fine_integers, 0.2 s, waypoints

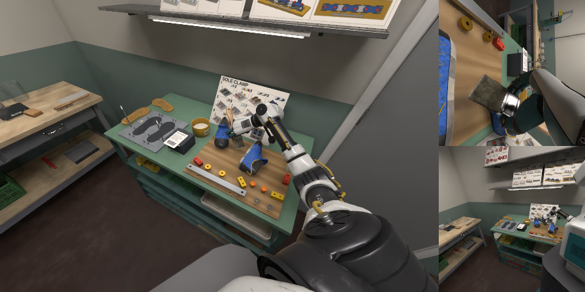R 560 -431 127, 57 -12 -81, 22 98 1, 45, tips 16 16 124, 24 76 125, 7 77 125, -10 43 56, -22 42 51. Base. Head -30 45. Camera 65 -46 670, 61 -35 -71, -50 -87 0
56001,-43075,12706,2848,25004,-776,4501,1556,1640,12446,2369,7611,12525,651,7672,12532,-1003,4319,5610,-2195,4175,5123,0,0,0,-5242,7845

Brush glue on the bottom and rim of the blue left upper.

54385,-43873,12206,2998,24962,-738,3056,1800,4745,11643,2268,5964,12147,556,6157,12123,-1013,4343,5599,-2131,4097,5187,20,27,-2,-5223,7844
